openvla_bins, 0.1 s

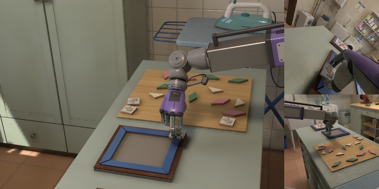R 115 121 1347, 2 93 38, -27 37 -89, 43, tips 15 18 122, 23 76 123, 7 75 123, -8 28 65, -17 31 57. Base. Camera 814, -4 -88 -48

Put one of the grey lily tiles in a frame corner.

117 136 115 127 128 128 76 128 128 128 128 128 128 128 128 128 128 128 128 128 128 128 128 128 128
